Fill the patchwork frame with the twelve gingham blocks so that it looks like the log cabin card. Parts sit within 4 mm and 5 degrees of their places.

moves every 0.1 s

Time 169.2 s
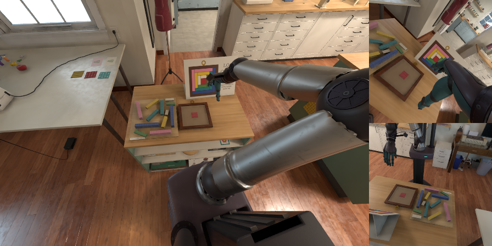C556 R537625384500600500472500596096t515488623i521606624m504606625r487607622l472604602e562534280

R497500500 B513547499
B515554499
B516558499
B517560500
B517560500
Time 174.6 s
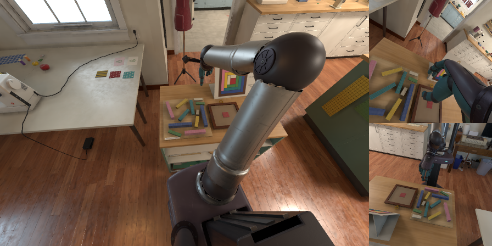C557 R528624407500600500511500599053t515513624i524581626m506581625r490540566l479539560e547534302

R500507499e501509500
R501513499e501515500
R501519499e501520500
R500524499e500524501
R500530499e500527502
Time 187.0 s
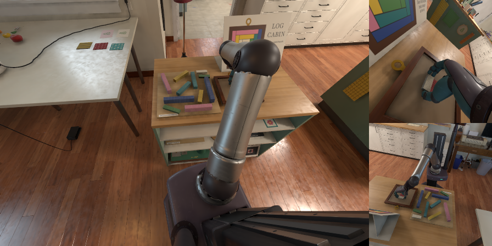C557 R580634410500600500600500510052t516513624i524580625m506580625r490542558l478541553e544548322

R500497499r500497504l501498505
R500492499r500499505l500500503
R500483499t499489500i500512500m500512500
R500471500t499486500i500514500m500514500r500501503l500500502
R496465502r500500502
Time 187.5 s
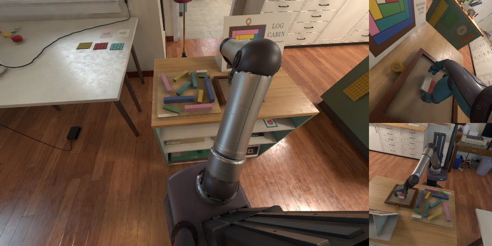C557 R580629409500600500600500509071t515504625i524590626m506590625r490540565l478540558e544547321

R489464506t500495500r500500501
R478472512
R466482520l501499501
R456491527
R448496531e484520527
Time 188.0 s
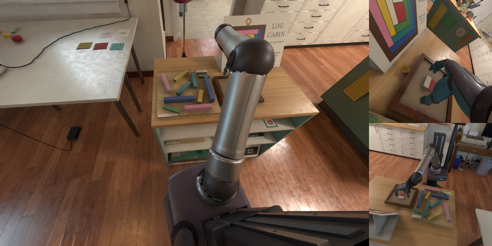C557 R570619416500600500600500510080t515499625i524594625m506594625r490540566l479539560e540548324

R444498534
R441499535
R440499535
R440500535
R444504533
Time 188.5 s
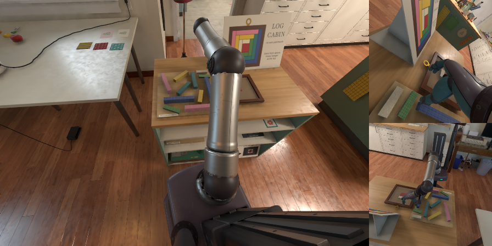C557 R547619430500600500600500509080t515499625i524594625m506594625r490540566l479539560e530560337

R449512530
R459518524
R470519517
R481515510
R491509505
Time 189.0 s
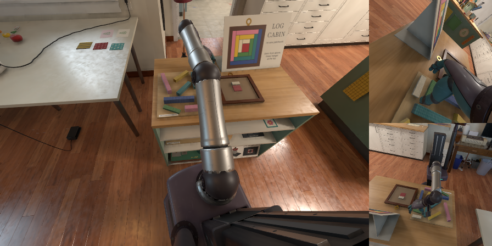C557 R532625440500600500600500509080t515499625i524594625m506594625r490540566l479539560e520577347

hold
hold
hold
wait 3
R501504499500501500500
R502509499
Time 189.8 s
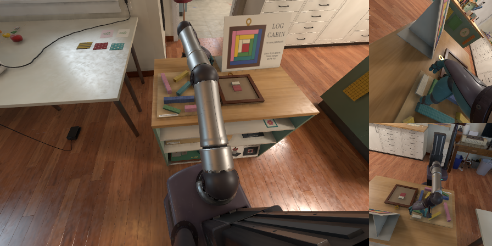C557 R531626441500600500600500509080t515499625i524594625m506594625r490540566l479539560e519579348

R502518499
R501523499
R501522499
R500517499t500505500i500495500m500495500
R500510500t500510500
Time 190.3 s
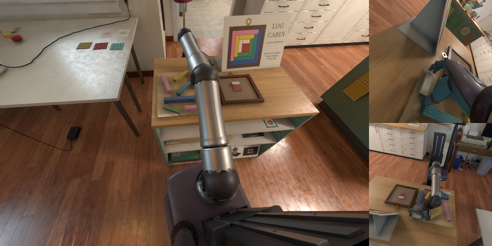C557 R531634441500600500600500509078t515500625i524593625m506593625r490540566l479539560e520579348

Rt500504500i500495500m500495500
Rt500503500i500495500m500495500
Rt500501500i500499500m500499500
Rt501507500i500498500m500498500r500500499l500501499
Rt501513500i500496500m500496500r500500497l500500497
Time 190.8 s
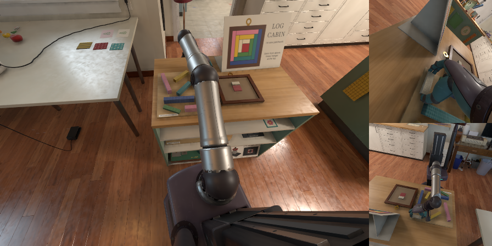C557 R531635441500600500600500509068t515505624i524589625m506589625r490540565l479539559e520580349

Rt501514500i499495501m500495500l501500497
Rt500514499i499493500m500493499r500500497l501500497
Rr500500497l501501497
Rr500500497
R501496499t501514500r500500497l500500498
R501491499r500500497l500500498
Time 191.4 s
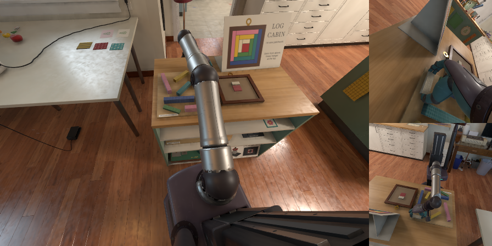C557 R531635441500600500600500509067t515506624i523588625m506588625r490540560l479540554e520580349

R501480499
R502469498500499500500
R504464496500496500500r500501499l500501499
R507468493500492500500
R512478488501487500500e519456478
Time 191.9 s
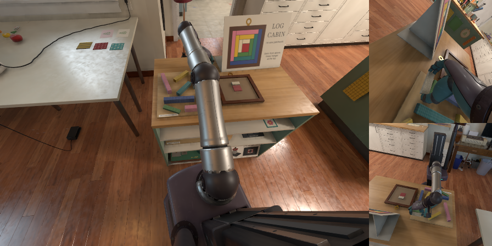C557 R532624440500600500599500512067t515506624i523588625m506588625r491540558l479541552e520576347

R517488483501482500500r499501499l500501499
R520494480501478500500
R522497477500475501500
R522499476500474501500r500501499
R523499476500474500500
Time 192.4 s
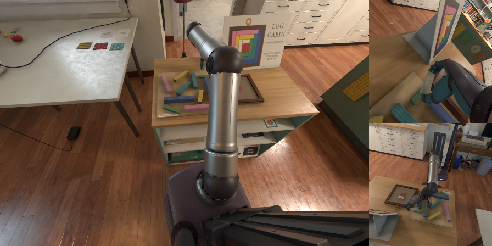C557 R540622433499600500591500541067t515506624i523588625m506588625r490541557l478542551e531556333

R522499476500474500500
R523499476500474500500
R523499476500474500500
R523499476501474500500
R523499477501474500500
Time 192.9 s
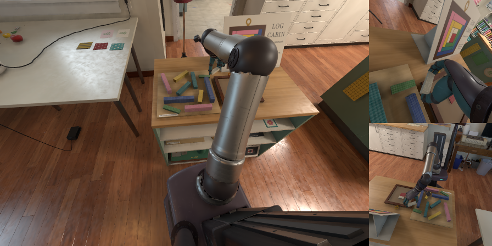C557 R548622424500600500570500571067t515506624i523588625m506588625r490542556l478542551e540544318

R523499477500474500500
R523499477500474500500
R524499477500474500500e530492470
R524499477501474500500e533495471
R524499477501474501500
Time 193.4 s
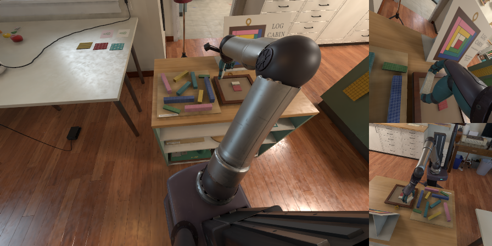C557 R558622415500600500540500592067t515506624i523588625m506588625r490542556l478542551e551539305

R523499477500474501500
R523499477500474500500
R523503478500475500500
R521510479501476500500
R518516483501480500500
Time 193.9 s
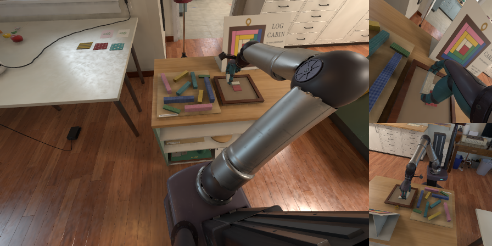C557 R567623406500600500506500600067t515506624i523588625m506588625r490542556l478542551e566541295

R513518487501485500500
R508515492500491500500
Rt500514499i500494500r500501499
R501504497
hold
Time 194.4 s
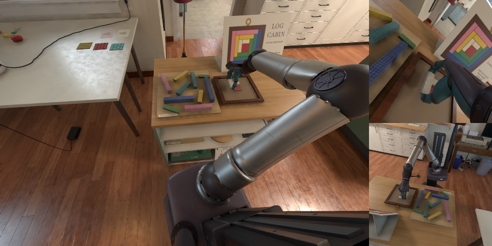C556 R570628404500600500492500600067t515506624i524588625m506588625r490543556l478542551e574544295

hold
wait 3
R500503499
R500507499
R500511499
R500512499
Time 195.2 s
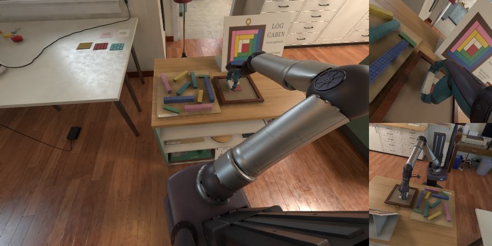C557 R570631403500600500492500600067t515506624i524588625m506588625r490543556l478542551e574545294

R501509500
R502506500
R503503500
R503502499t500510500i500495500m500495500
R503500499t500503500i500498500m500498500
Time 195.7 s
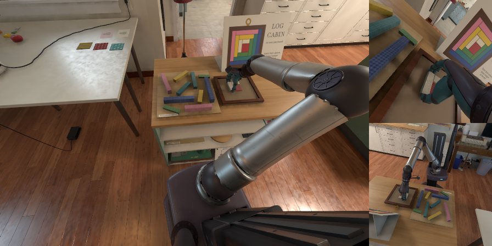C557 R571634403500600500492500600067t515506624i524588625m506588625r490543556l478542551e575546295

Rt500499500i500501500m500501500
Rt500497500i500503500m500503500
Rt500496500i500505500m500505500
hold
Rt500497500i500501500m500501500r500498502l500499501
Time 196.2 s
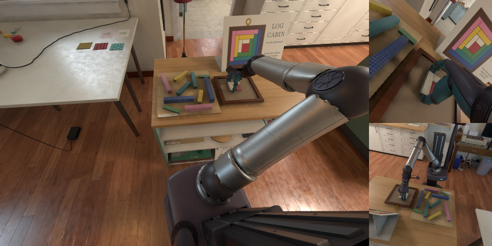C557 R571634403500600500492500600076t515502624i524593625m507593625r490543556l478542551e576546295

Rr500498506l500498505
Rr500499505l500499504
Rr500499503l500499503
Rr500500505l500500502
R499499500t500501500
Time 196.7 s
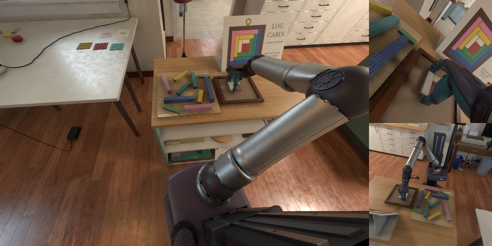C557 R571634403500600500492500600078t515500624i524593625m507593625r490540562l478540556e576546295

Rl501500502
Rr500500502
Rl500500502
hold
Rl500500501
hold
R500496499
R499491499l501499501
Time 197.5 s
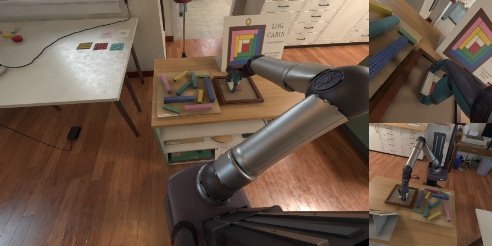C557 R571633403500600500492500600077t515501624i524593625m507593625r490540566l478540559e576546295

R499480499t500498500i500502500m500502500
R499468499500501500500
R498463500500503500500
R495465502500506500500e485489494
R491474505500511500500
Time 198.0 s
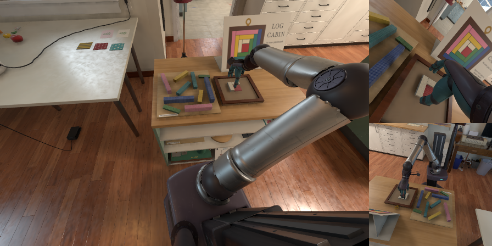C557 R571623403500600500495500600080t515499624i524594625m507595625r490540566l479539560e572543292

R486485508500517500500
R483493511500521500500
R480497513500524500500
R480498513500525500500
R479497513501526500500
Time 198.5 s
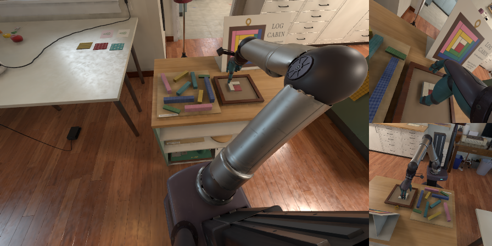C557 R564619408499600499523501597080t515499624i524595625m507595625r490540566l479539560e558538297

R480498513501526500500
R479498513501527499500
R479499514500527499500
R479498514500526499500
R480499514500526500500e481508525
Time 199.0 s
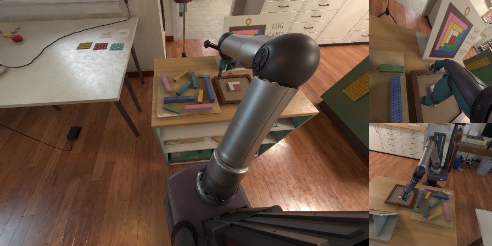C557 R556619414499600500556501583080t515499624i524595625m507595625r490540566l479539560e546538306

R480498513501526500500e483510526
R479499513500526500500
R479499513500526500500
R479500513500526500500
R480499513500526499500
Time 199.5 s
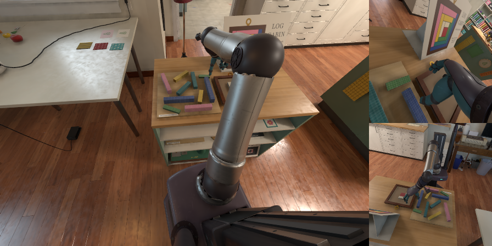C557 R548619419499600500582501557080t515499624i524595625m507595625r490540566l479539560e539543316

R480499513500526499500
R479499513500526500500
R479500513500526500500
R479500513500526500500
R480504513500525500500
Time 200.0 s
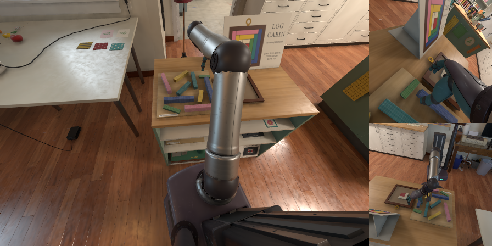C557 R540619425499600500597501523080t515499624i524595625m507595625r490540566l479539560e530552329

R482511512500523500500
R485517510500519500500
R489519507500514500500
R493516504500509500500
hold
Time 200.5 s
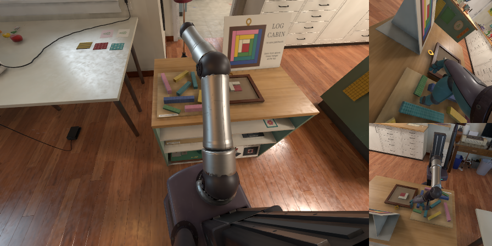C557 R534624429499600500600501498080t515499624i524595625m507595625r490540566l479539560e524564340

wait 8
R501500499
hold
hold
R501499499
hold
hold
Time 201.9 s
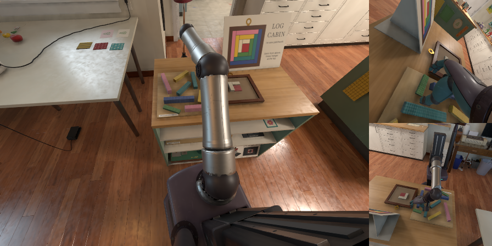C557 R534626429499600500600501497080t515499624i524595625m507595625r490540566l479539560e523565341

R502504499
R502510498
R502518498
R501523499e504506504
R501521499
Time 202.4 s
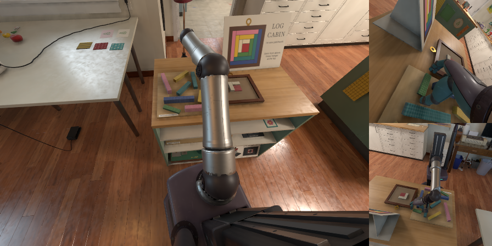C557 R534631429500600500600500497080t515499624i524595625m507595625r490540566l479539560e524566341

R501517499t500506500i500494500m500495500
R500509500
Rt500506500i500495500m500495500
Rt500505500i500495500m500495500
R501500500t500501500i500499500m500499500
Rt501506500i499497500m500498500r500500499l500500499
Rt501512500i499495500m500496499r500500497l500500497
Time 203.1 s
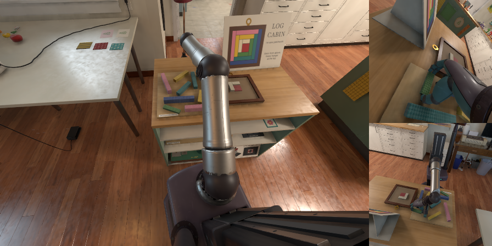C557 R534635429499600500600501497069t515504624i524588625m507589625r490540566l479539560e525567342

Rt501515500i499493500m500494499
Rr500500497l501500497
Rt501515500i500491500m500493500r500500497l501501497
Rr500500497
R500497499r500500497l500500498
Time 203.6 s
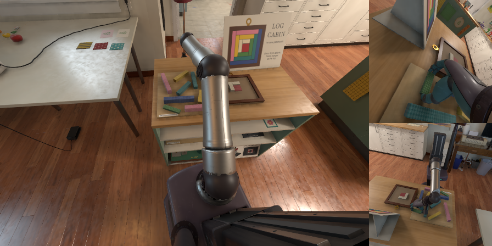C557 R534635429499600500600501497067t515506624i524588625m507588625r491540561l479540555e525567342

R500492499r500500497l500500498
R501483499
R502472498t500515499i499492500r499501498l500501498
R506467495
R512468489500499500500
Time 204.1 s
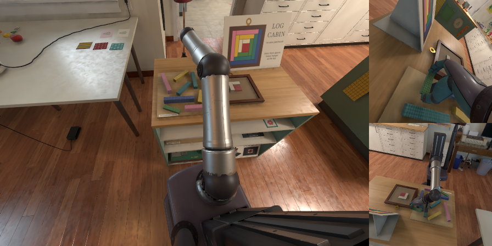C557 R535628429500600500600501497067t515506624i524588625m507588625r490541558l479540552e525565340

R522476480500498500500m499493499r500501498l500501499
R532485471500497500500
R541492464500497500500
R547497458500497500500i500492500r500502499e526462462
R550499455499497500500
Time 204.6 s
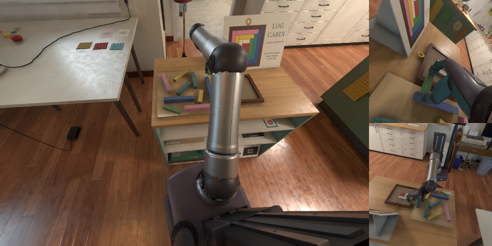C557 R548622418500600500600500500067t514506624i524588625m506588625r490542556l478541551e531552329

R551499454499496500500
R552500453500496500500
R552500453500496500500
R550504455500497500500
R544512460500497500500
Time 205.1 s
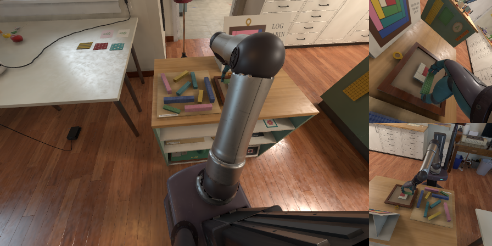C557 R568622400499600500600500506067t514506624i524588625m506588625r490543556l478541551e539540312

R536517468500497500500
R526518476
R516514485
R508508492
hold
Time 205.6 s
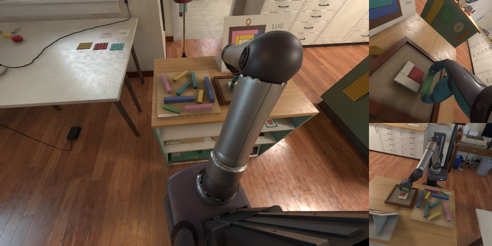C557 R578628391499600500600501508067t514506624i524588625m506588625r490543556l478541551e540537307

hold
hold
hold
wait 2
R500504499
R500508499e504502503
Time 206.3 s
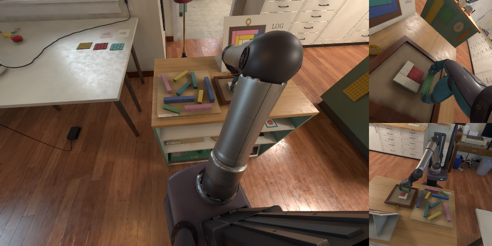C557 R578629390499600500600500508067t514506624i524588625m506588625r490543556l478541551e541537307

R500511500
R500511500
R500508501
R500505501
R500503502
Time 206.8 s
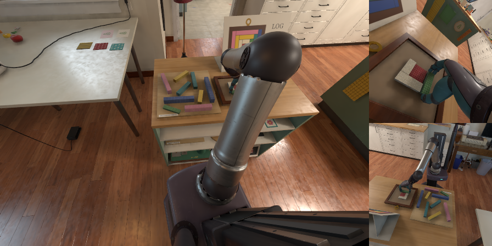C557 R578633391499600500600501508067t514506624i524588625m506588625r490543556l478541551e542539308

R500502502t501511500i500494500m500495500
R500501502t500504500i500498500m500498500
Rt500499500i500501500m500501500
Rt500497500i500503500m500503500
Rt500495500i500505500m500505500
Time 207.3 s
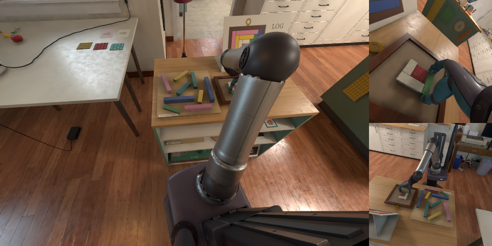C557 R578634392499600500600501508072t514503624i524590625m506590625r490543556l478541551e542539309

hold
Rm500502500r500499502l500499502
Rt501500500r500498506l500498505
Rr500499504l500499504
R500496500r500497504
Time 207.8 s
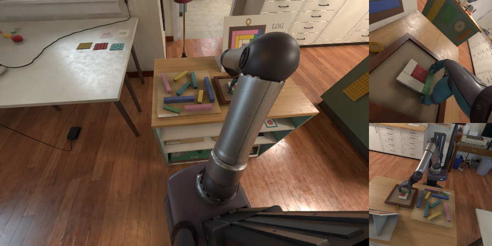C557 R578634392499600500600501508078t515500624i524593625m506593625r490541560l478540555e542539309

R500491500r500498504l500500502
R500481499t500489500i500510500m500511500
R500469499t500487499m500513500
R497463498500497500500r500500502l501500502
R493465497500494500500i500504499
